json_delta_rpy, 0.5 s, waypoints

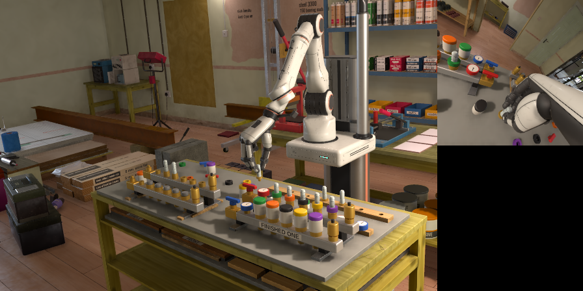R 586 76 150, -2 1 -100, 93 -37 -2, 3, tips 21 53 176, 34 81 178, 9 75 177, -14 61 79, -31 60 72. Base. Camera 1916 1269 742, -66 -70 -27, -71 70 -8

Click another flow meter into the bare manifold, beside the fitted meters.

{"arm": {"position": {"x": 103.4, "y": -161.3, "z": 30.7}, "rotation": {"roll": -0.5, "pitch": -0.4, "yaw": -11.8}, "grip": 0.00, "thumb": {"thumb_x": 2.3, "thumb_y": 13.3, "thumb_z": -4.1}, "index": {"index_x": -2.4, "index_y": -9.7, "index_z": -3.6}, "middle": {"middle_x": -0.3, "middle_y": -4.0, "middle_z": -2.0}, "ring": {"ring_x": -0.5, "ring_y": -0.2, "ring_z": 0.3}, "little": {"little_x": 0.7, "little_y": -0.4, "little_z": 0.4}}}
